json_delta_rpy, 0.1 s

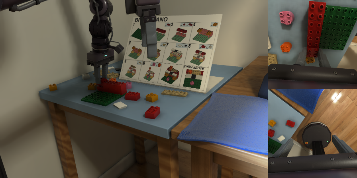R 373 45 1010, 0 0 -100, 0 -100 0, 110. L 211 453 814, -12 10 -99, -62 -78 0, 30. Base. Camera 314 -541 1129, 2 94 -35, 99 -6 -9

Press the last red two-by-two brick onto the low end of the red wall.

{"left": {"position": {"x": 0.1, "y": 0.1, "z": -2.0}, "grip": 0.00}}
